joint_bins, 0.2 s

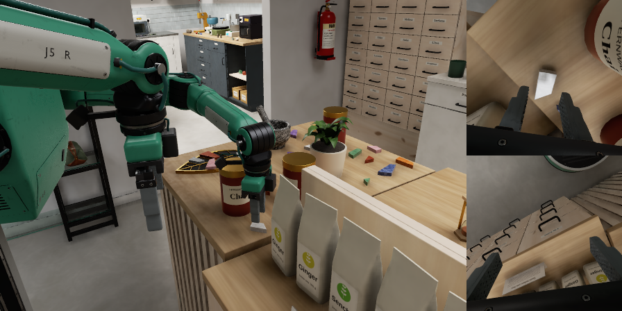R joints -13 126 24 132 122 -73 49, 393 -312 288, 0 0 -100, 0 100 0, 110. L joints 82 10 -94 79 -97 83 -140, 616 -36 54, 0 1 -100, 50 87 1, 39. Torso joints 705. Base. Camera 450 -820 581, 13 90 -41, 99 -16 -5

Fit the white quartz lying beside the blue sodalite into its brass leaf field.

128 127 128 128 128 128 128 255 125 127 126 126 126 125 128 89 128 128 128 128
